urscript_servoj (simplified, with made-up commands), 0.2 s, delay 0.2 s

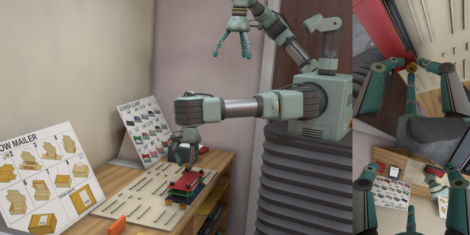R joints 132 9 -81 78 -107 144 113, 382 2 512, 0 0 -100, 0 100 0, 142, tips 0 -82 147, 71 41 147, -71 41 147. L joints 83 47 -91 114 -130 104 55, 450 220 92, 0 0 -100, 94 34 1, 34, tips 0 25 146, 22 -12 147, -22 -13 147. Torso joints 411. Base. Camera -282 1517 577, 51 -84 -20, -85 -53 6
right: servoj([2.3029, 0.1581, -1.4108, 1.3582, -1.8707, 2.5130, 1.9731])
right: rq_move(0)
right: set_thumb([0.000, -0.082, 0.147])
right: set_index([0.071, 0.041, 0.147])
right: set_middle([-0.071, 0.041, 0.147])
left: servoj([1.4541, 0.8166, -1.5958, 1.9876, -2.2681, 1.8157, 0.9536])
left: rq_move(193)
left: set_thumb([0.000, 0.025, 0.146])
left: set_index([0.022, -0.012, 0.147])
left: set_middle([-0.022, -0.013, 0.147])
set_torso([0.411])
set_base([0.000, 0.000, 0.0000])

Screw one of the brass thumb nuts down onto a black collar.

right: servoj([2.3014, 0.1585, -1.4098, 1.3604, -1.8709, 2.5120, 1.9754])
left: servoj([1.3365, 0.8070, -1.4356, 1.9827, -2.3786, 1.9594, 1.9295])
left: rq_move(205)
left: set_thumb([0.000, 0.023, 0.146])
left: set_index([0.020, -0.011, 0.147])
left: set_middle([-0.020, -0.012, 0.147])
set_base([0.000, 0.000, -0.0001])
